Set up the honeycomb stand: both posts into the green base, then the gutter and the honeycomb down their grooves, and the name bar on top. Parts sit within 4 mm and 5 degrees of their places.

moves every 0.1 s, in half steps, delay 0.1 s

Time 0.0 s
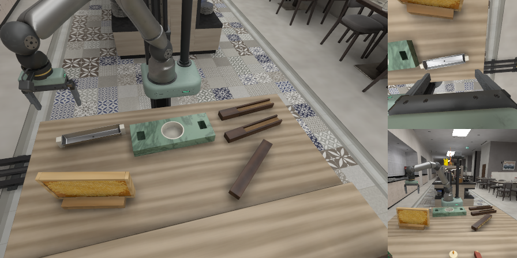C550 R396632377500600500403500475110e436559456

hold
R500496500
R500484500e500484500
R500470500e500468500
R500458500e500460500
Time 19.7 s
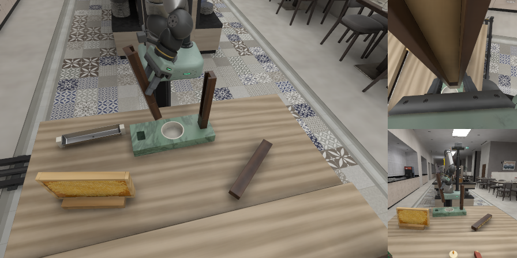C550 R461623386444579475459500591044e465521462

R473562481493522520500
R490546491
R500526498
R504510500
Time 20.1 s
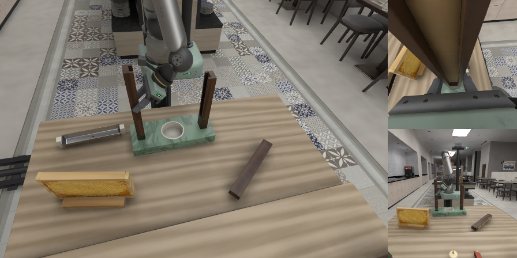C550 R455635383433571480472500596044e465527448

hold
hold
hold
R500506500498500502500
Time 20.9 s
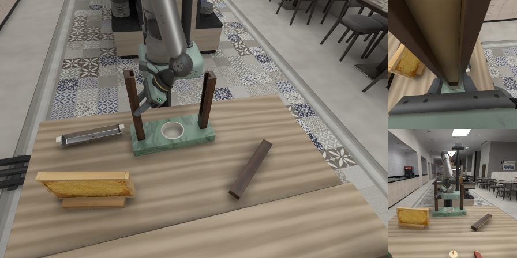C550 R455639383432570479471501596044e465529446

R502520500500500502500
R500528500
R500534500
R500528500
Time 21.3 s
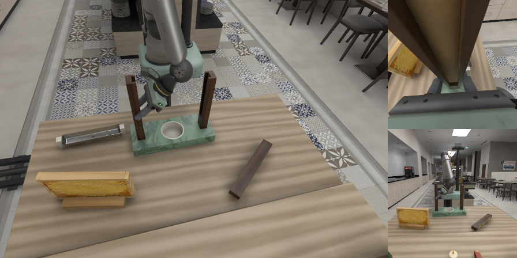C550 R455645383432570479471500596044e466532441

R500520500
hold
hold
hold
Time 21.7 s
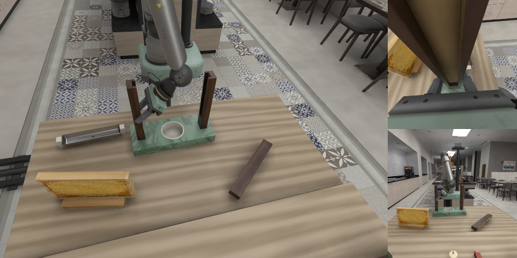C550 R455647383431570479471500596044e466533439

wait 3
R500502500
hold
R500502500500500498536
hold
R500500500
R510490503
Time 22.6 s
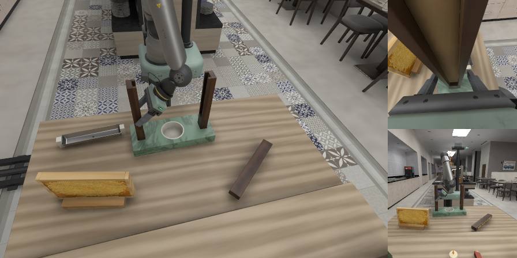C550 R455648383432570479471501596080e466533439

R522476507
R534462510
R539452512
R537432512500500498500e503472548
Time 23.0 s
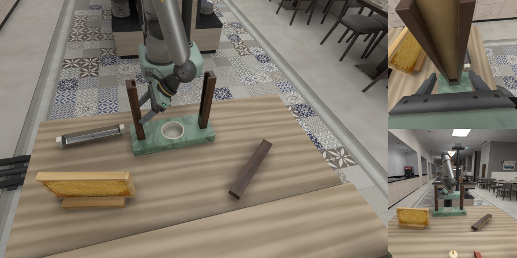C550 R461641385432570479471501596080e468529445

R532408510502500494500
R520392507505500488500
R510386505507500482500
R490388503507500474500
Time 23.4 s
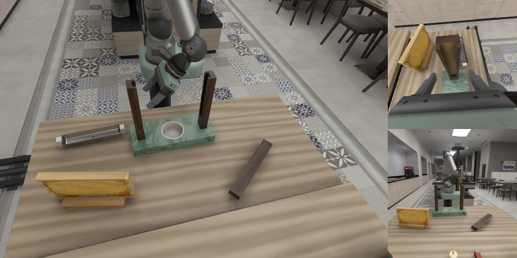C550 R467620387437575481471500596080e468521463

R472392503510498468500
R452416505512498465500
R434448506512498465500
R416490506512496467500
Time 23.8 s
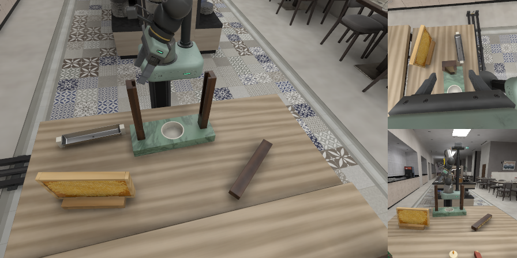C550 R459599388458590486470500595080e467517480

R407528507510496468500
R407558507509498472500
R413580507509498478500
R424596504507498482500
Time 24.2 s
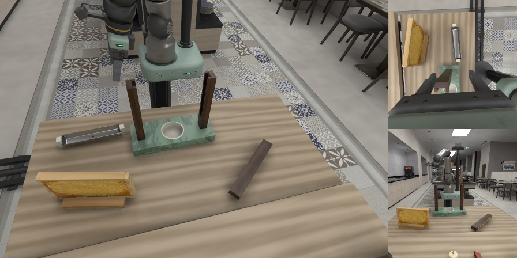C550 R439607389480598493468500595080e461518476

R434602502505498484500
R444606501503500488500e439524445
R450612499503500490500
R456614498503498490500
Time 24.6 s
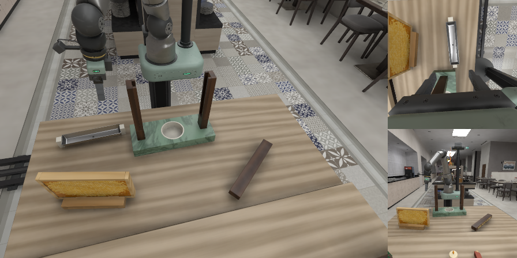C550 R425631390491600496468500595080e447523463

R466616496503498490500
R472614495502500492500
R480608493502500494500
R488588495e459546452
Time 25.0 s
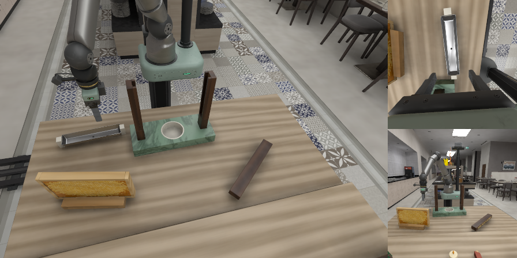C550 R417656389498600499467500594080e434534448

R494560498500500498500
R498532500
R500512500
hold
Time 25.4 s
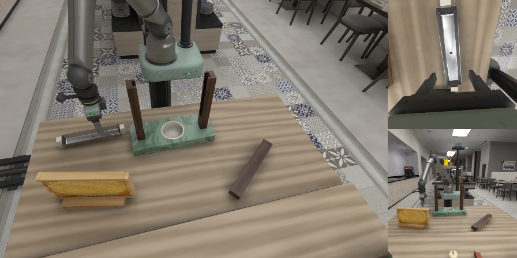C550 R416668388500600499467501594080e430539443

hold
R498500498
R484508493
R470520490
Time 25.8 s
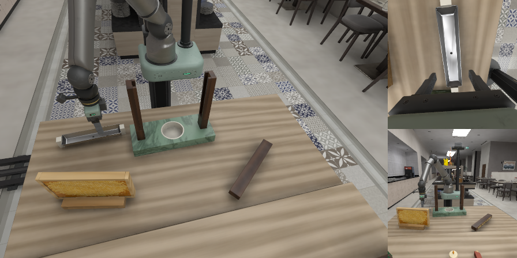C550 R415669387500600499467501594080e429540443

R463532488
R461540486
R469544488
R480546493
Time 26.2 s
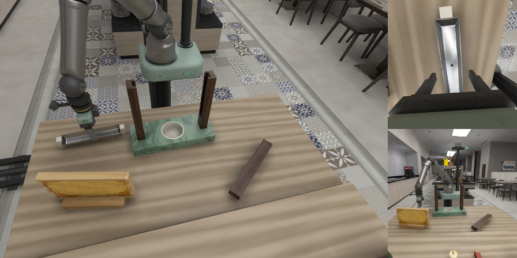C550 R407677385500600500467500594080e423547438

R490538495
R496526498
R500512500
hold
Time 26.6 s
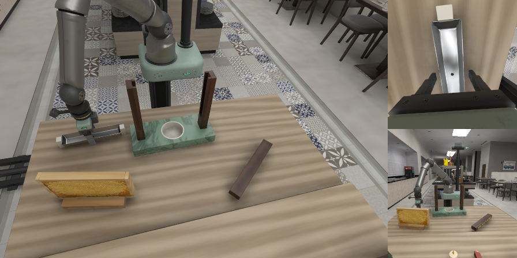C550 R406684384500600499467500594080e422551435

hold
R500500500502500500500
hold
hold
R500500502500500500460
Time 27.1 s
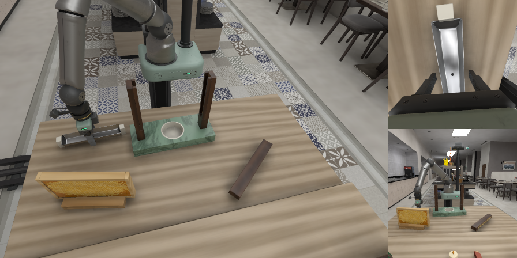C550 R406684384500600500467500594080e422551434

R500500500500500500460
R500500500500500500460
R500500500500500500490
R500498500500500500490
R500480500500500500490
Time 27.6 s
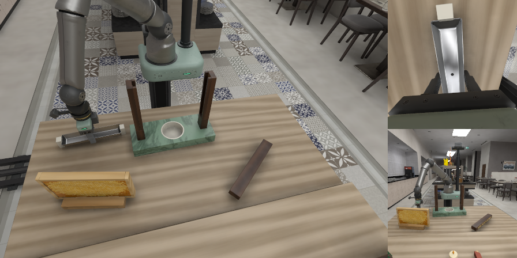C550 R406684384500600500467500594053e422551435

R500456500
R502424502e514456541
R506398504e521444553
R508380508e535436560
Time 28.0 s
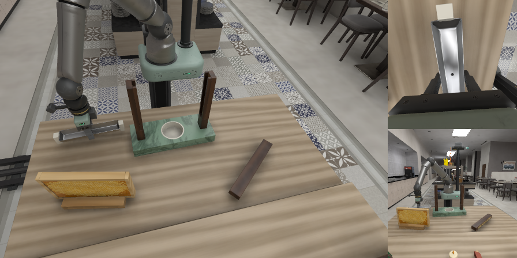C550 R406671385500600500467500594053e425542443

R515376515500500502500e545434564
R525376521
R534378530500502500500
R546384533500502500500
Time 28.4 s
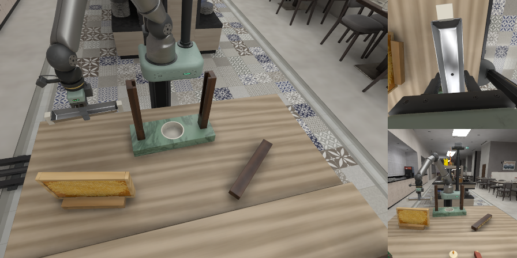C550 R410644388499600500467500594053e437528458

R556390535500502502500
R568396532
R579402530
R591410525500502500500
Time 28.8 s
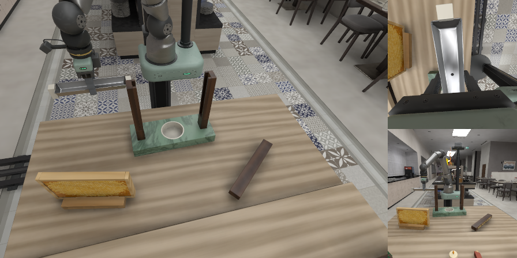C550 R424620396498600499468500595053e454519474

R599420519
R608430512500502502500
R614440504
R620452494
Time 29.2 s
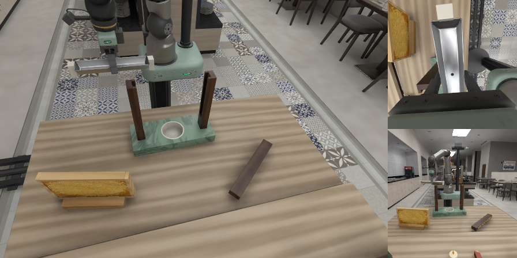C550 R446603400496600499470500595053e467516486

R625464489498500500500
R625478481
R621490476500500500500
R604504473
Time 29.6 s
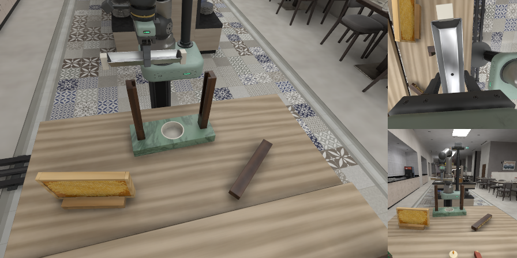C550 R474596397496600498470500595053e469516484

R579514478
R545520486
R516524495
R502514498498502500500
